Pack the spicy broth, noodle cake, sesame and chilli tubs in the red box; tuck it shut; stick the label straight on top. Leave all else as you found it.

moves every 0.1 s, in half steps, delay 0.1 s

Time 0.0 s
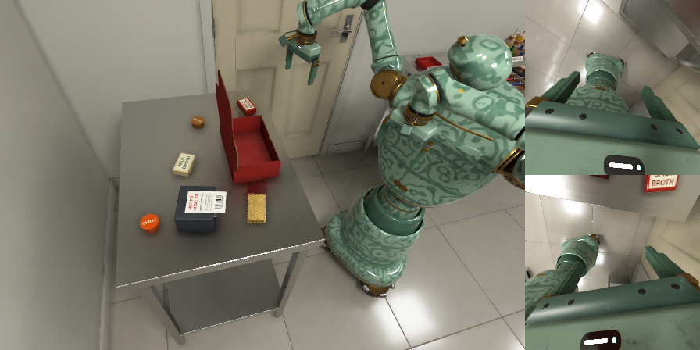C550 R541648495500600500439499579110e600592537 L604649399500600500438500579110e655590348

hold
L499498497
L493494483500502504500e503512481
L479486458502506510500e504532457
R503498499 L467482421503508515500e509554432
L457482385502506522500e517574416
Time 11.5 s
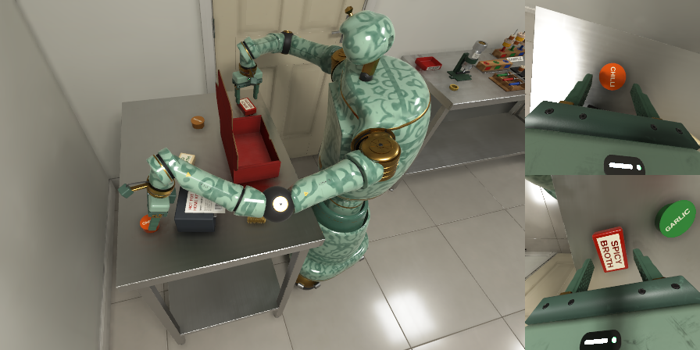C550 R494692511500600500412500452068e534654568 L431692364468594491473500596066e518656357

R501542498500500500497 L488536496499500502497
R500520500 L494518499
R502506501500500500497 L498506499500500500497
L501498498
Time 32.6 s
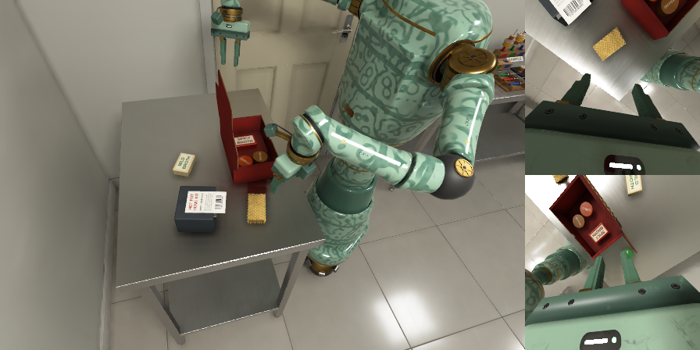C550 R478630474498597475401502514030e517587548 L522654371489598516578499563075e598610347

R459540522494452503500 L449582528501560503500
R467532516494460503500 L452576527498556504500
R476524512496470503500 L458570523498552504500
R487512507499484502500 L467554519501542503500
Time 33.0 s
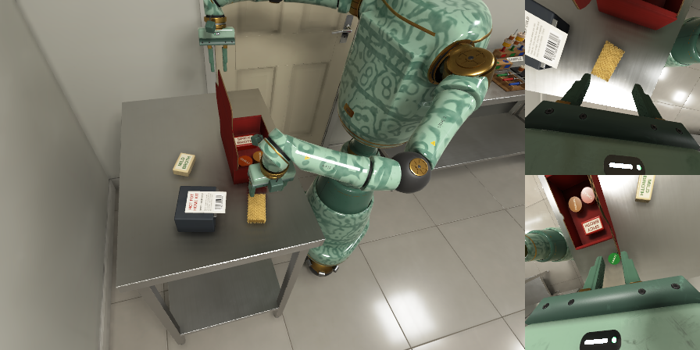C550 R470639478507595470402501481030e516595545 L512671377496598520597499524075e586620358

L476540515501532503500
L487520507499516502500
L496506503
L500498500499500502500
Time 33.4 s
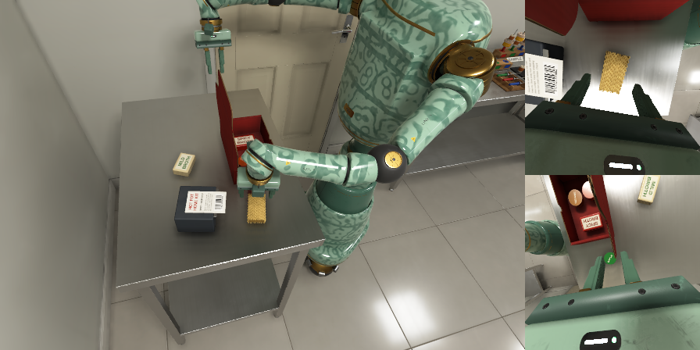C550 R468641479508595470404500474030e516596544 L506680380501598521600499500075e579623367

hold
hold
hold
L500498500
L498498499
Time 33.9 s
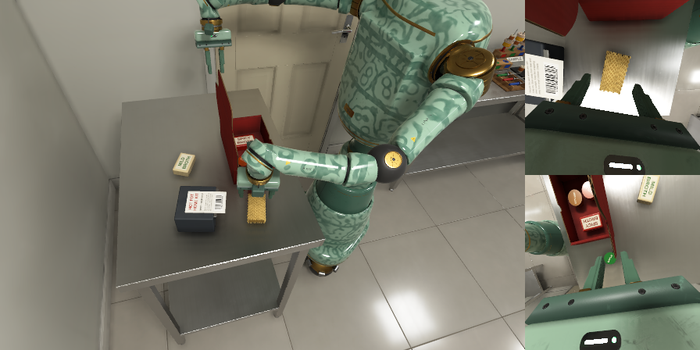C550 R468640479508595470404500474030e516596544 L506680380500598521600500500075e579623366

hold
hold
hold
L505528498500502500500
L510558498500504500497
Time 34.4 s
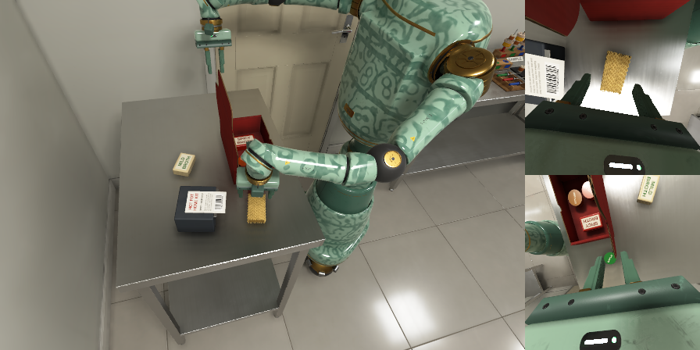C550 R468640479508595470404500474030e516596544 L506680380500598521600500500075e579623367

L510572503
L505570507500502500497
L502556510
L501538507499500502497
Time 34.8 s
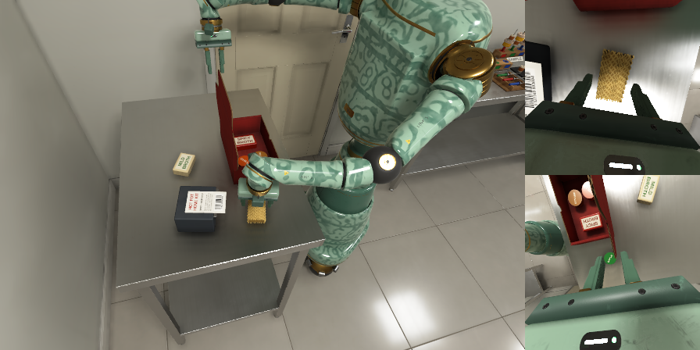C550 R468640479508595471404500474030e516596544 L508694380501598521600500498069e579628370

L502520505
L502508501498500499497
hold
L500498500500500500497
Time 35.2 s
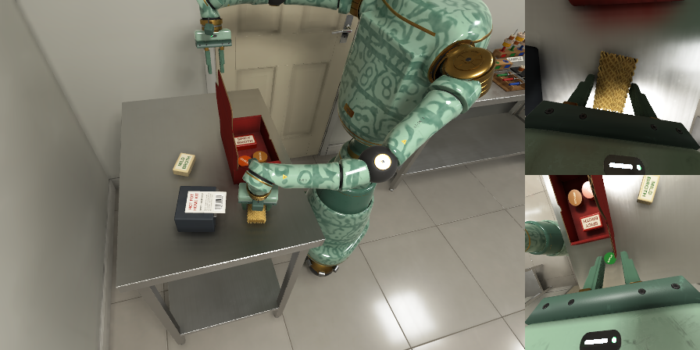C550 R468640479508595470404500474030e516596544 L508699382501598521600500498063e578630373

hold
L500498500499500502497
hold
L502498501500500500497
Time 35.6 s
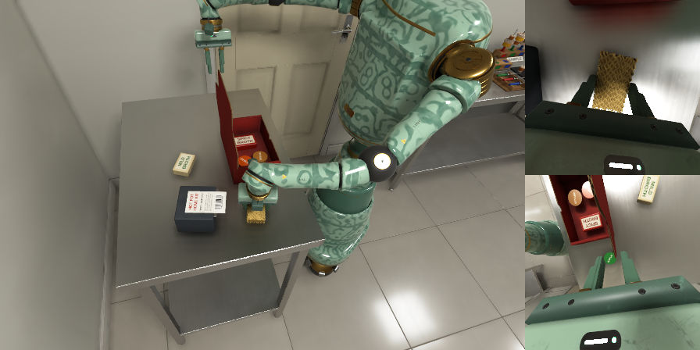C550 R468640479508595470404500474030e516596544 L507699381500598520600500498057e578630373

hold
hold
hold
L501464498500496500500
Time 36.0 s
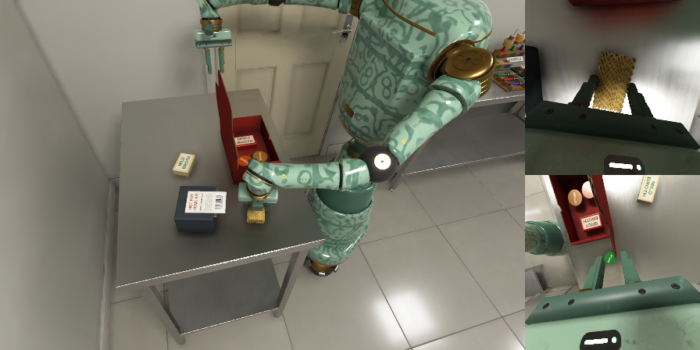C550 R468640479508595470404500474030e516596544 L508699382501598520600500498054e578630372

L502432501500492500500
L506418514500478500500
L510426532500464500500
L512434545502456501500
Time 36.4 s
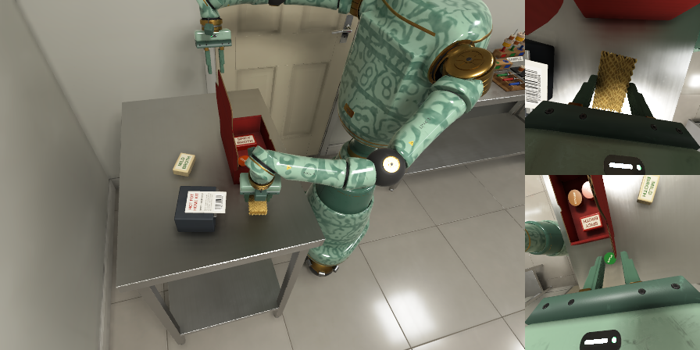C550 R468640479508595470404500474030e516596544 L508687384498598520600500509054e581628368

L511444551503452499500
L512452558503450499500
L509458564501450498500
L508466574501452498500
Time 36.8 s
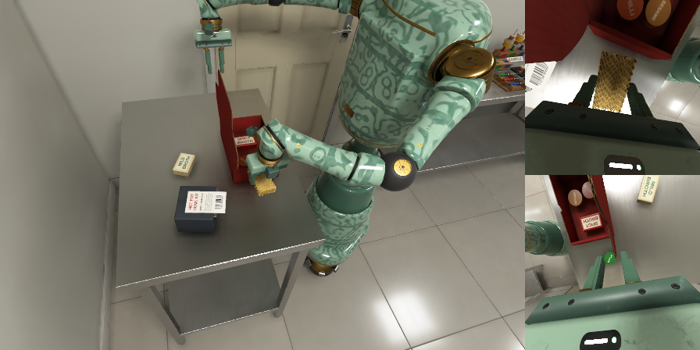C550 R468640479508595470404500474030e516596544 L510675394491598518591501542054e584625362

L505474586503454499500
L502486600502454501500
L497494609503454499500
L490498610501450498500
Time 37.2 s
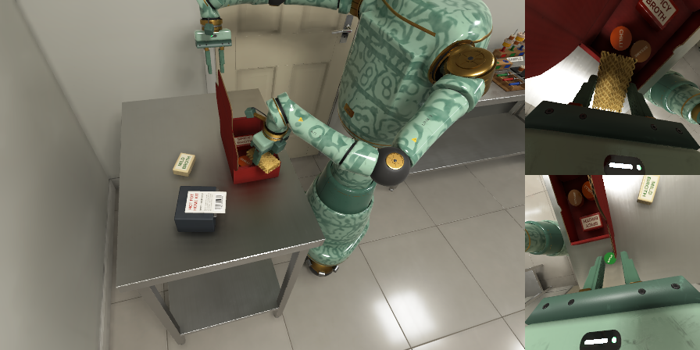C550 R468640479508595471404500474030e516596544 L511671413485598514571501570054e581624365

L482500603501446498500
L477502596502440501500
L470502591502436501500
L467502584502434501500
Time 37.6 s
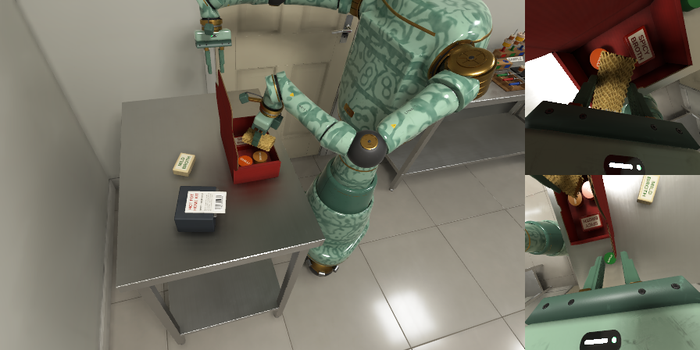C550 R468640479508595471404500474030e516596544 L506672434481598507538500593054e570623378

L464502581503434499500
L467502571503438499500
L472500562500444500500
L478500545499458502500
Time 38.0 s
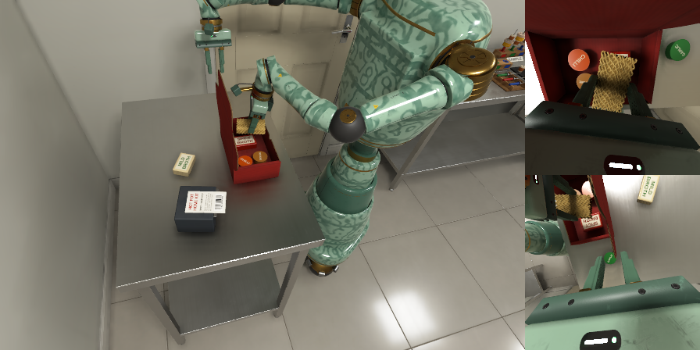C550 R468640479508595470404500474030e516596544 L499672450480598499493500600054e561621396

L486500531500472500500
L494500515502484501500
hold
hold
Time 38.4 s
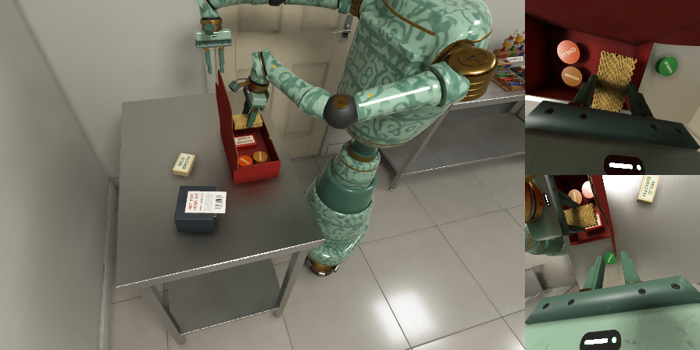C550 R468640479508595470404500474030e516596544 L497673456480598495475500597054e558619407

hold
L500498500
hold
L498514495
L498544487
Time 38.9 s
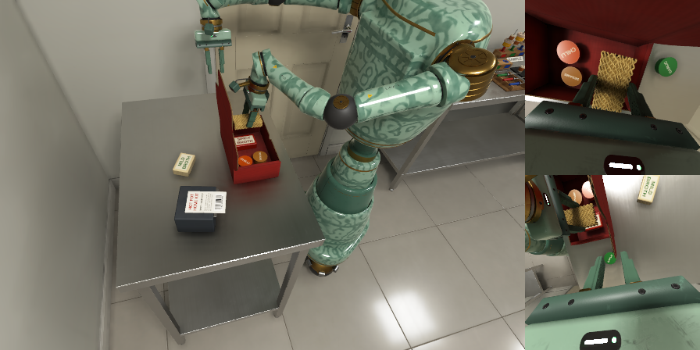C550 R468640479508595470404500474030e516596544 L496673456480598495475500597054e558619407

L495564484
L494560490
L496548495
L496536498
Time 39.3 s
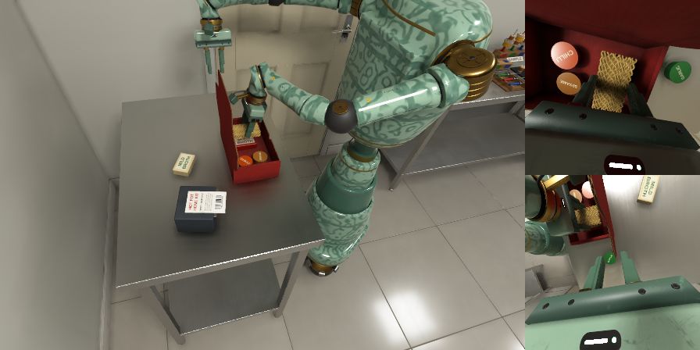C550 R468640479508595470404500474030e516596544 L495684453480598495475500597054e560624408

L500530500500498500500
L500524500
L500516500500500500510
hold
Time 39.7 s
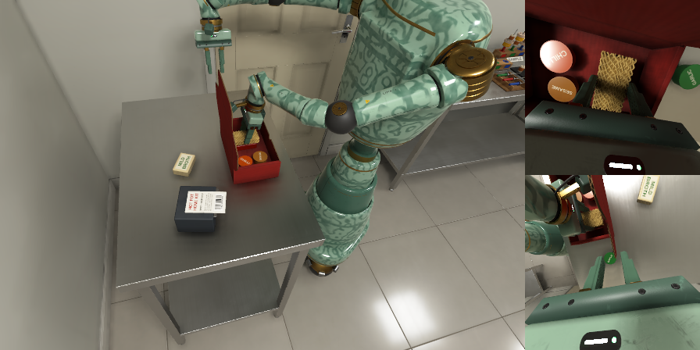C550 R468640479508595470404500474030e516596544 L495691453480598495474500597054e561626410

L502500501
hold
hold
hold
L504460500
